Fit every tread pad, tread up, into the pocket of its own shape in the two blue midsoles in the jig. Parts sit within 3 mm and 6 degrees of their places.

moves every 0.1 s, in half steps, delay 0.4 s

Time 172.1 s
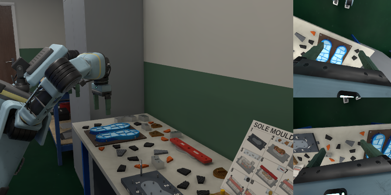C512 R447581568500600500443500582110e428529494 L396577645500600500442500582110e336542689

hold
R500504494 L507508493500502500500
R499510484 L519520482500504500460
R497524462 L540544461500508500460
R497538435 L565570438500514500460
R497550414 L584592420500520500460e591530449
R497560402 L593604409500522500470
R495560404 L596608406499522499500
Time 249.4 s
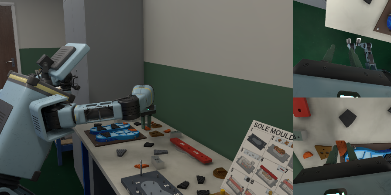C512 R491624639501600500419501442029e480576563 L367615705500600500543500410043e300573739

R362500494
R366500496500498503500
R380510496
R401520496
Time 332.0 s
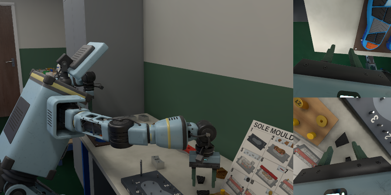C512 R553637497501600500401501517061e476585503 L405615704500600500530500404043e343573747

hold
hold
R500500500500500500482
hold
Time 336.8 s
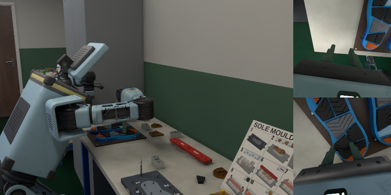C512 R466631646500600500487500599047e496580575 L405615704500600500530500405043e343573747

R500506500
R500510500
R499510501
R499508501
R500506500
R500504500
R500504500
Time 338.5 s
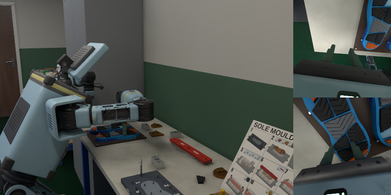C512 R466634646500600500487500599054e496582575 L405615704500600500530500405043e343573747

R547472433500508500500
R560492412499510499500e503494400
R569502401500512500500
R571500397500514500500
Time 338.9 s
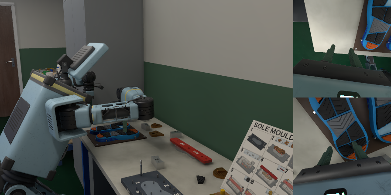C512 R468628644500600500488500599070e496579572 L405615704500600500530500405043e343573747

R571502394497514500500
R572500395497514500500
R574500397500514500500
R572500395499514499500
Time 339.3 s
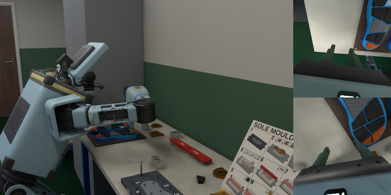C512 R482624624500600501497499600084e496578545 L405615704500600500530500405043e343573747

R572500395499512499500e460502418
R572500395499512499500e458500427
R572500395499514499500
R572500395499514499500
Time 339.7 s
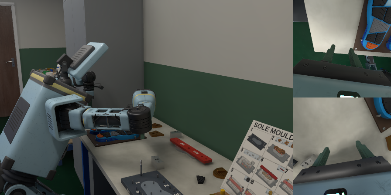C512 R496624604500600501506499600084e491581527 L405615704500600500530500405043e343573747

R572500395500514500500
R572500395500514500500
R572500395499514499500
R571500397499514499500
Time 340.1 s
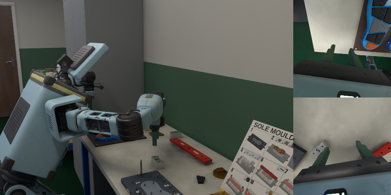C512 R514624578500600501517499599084e480582508 L405615704500600500530500405043e343573747

R571500397499514499500
R572500398499512499500
R572500398499512499500e508492509 Le499500499
R569504404499512499500
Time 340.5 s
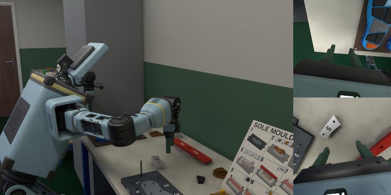C512 R528624558500600501526499597084e476583503 L405615704500600500530500405043e343573747

R560518418499512499500
R547538435499508499500
R530542462499504499500
R515536484499502499500
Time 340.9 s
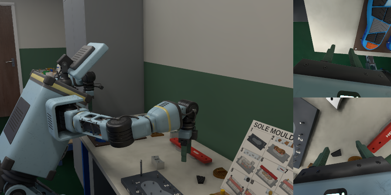C512 R544625536500600501535499594084e476583502 L405615704500600500530500405043e343573747

R506520497
R501506501
hold
R500500500
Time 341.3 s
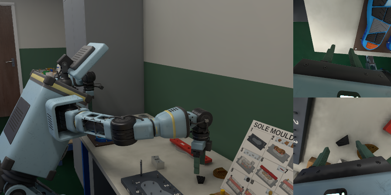C512 R554631521500600501541499591084e479584506 L405615704500600500530500405043e343573747

R500502500500500500482
R500506500
R501514501
R501522501
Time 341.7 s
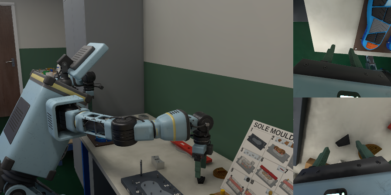C512 R555633521501600501541499591084e479584506 L405615704500600500530500405043e343573747

R501526501
R500526500
R500522500
R500516500
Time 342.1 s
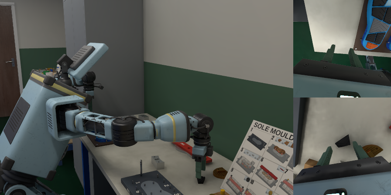C512 R555636521501600501541499591066e479585506 L405615704500600500530500405043e343573747

R500510500
R500506500
hold
hold
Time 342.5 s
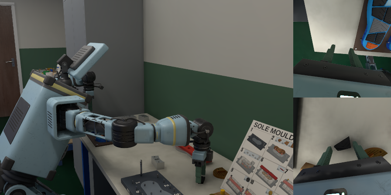C512 R555641521501600501542499591066e479586506 L405615704500600500530500405043e343573747

R500500500500500500483
hold
hold
hold
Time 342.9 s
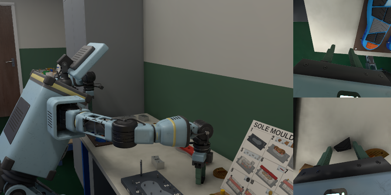C512 R555642521501600501542499591066e479586506 L405615704500600500530500405043e343573747

R500500500500500500494
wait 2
R500478500
R499454501
R492432512500498500500
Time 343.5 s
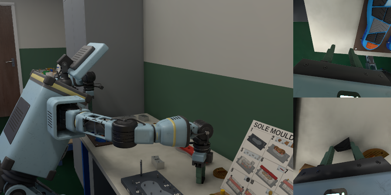C512 R555642521501600501542499591051e479586506 L405615704500600500530500405043e343573747

R483422529
R468438557500494500500
R453466582500490500500
R442488602500488503500e492494488
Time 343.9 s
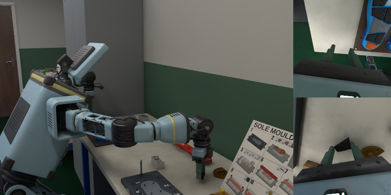C512 R555635521501600501541499591051e479585506 L405615704500600500530500405043e343573747

R437498612501488501500e500494497
R433500616501488501500e504496504
R431502617501488501500
R431502617501488501500
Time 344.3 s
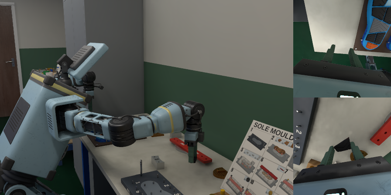C512 R547624535501600500536499593051e477583504 L405615704500600500530500405043e343573747

R433502619501488501500
R433502619501488501500
R431502617501488501500e536492551
R433500616501486501500e539488560
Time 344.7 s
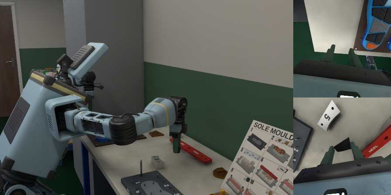C512 R532624560501600500528500596051e478582505 L405615704500600500530500405043e343573747

R433500616501486501500e540490570
R432500615501488501500e539494578
R433500616501488501500e537492588
R432502615501488501500e534494599
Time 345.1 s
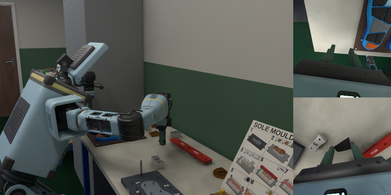C512 R515624588501600500517500599051e487581517 L405615704500600500530500404043e343573747

R432500615501488501500e528492607
R432500615500488500500e521490611
R433500616500488500500e514494615
R433500616501486501500e503494622
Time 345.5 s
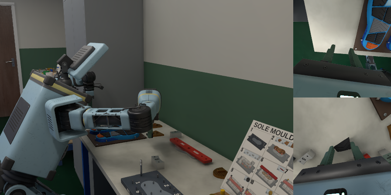C512 R500624613500600500508500600051e495579537 L405615704500600500530500404043e343573747

R433500613501486501500e493494623
R433498613503488500500e484494621
R433502613501488499500e474498622
R433500613501488499500e464494617
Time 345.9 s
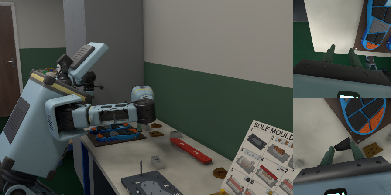C512 R486624635500600499500501600051e497578556 L405615704500600500530500404043e343572747

R435502609501488501500
R444510595501490501500
R456524576501492501500
R473532547501494499500
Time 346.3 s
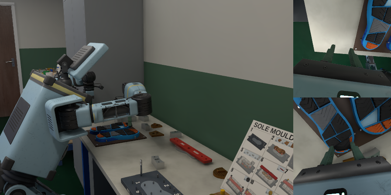C512 R470624663500600499489501599051e491576589 L405615704500600500530500405043e343573747

R488534522
R497522506
hold
hold
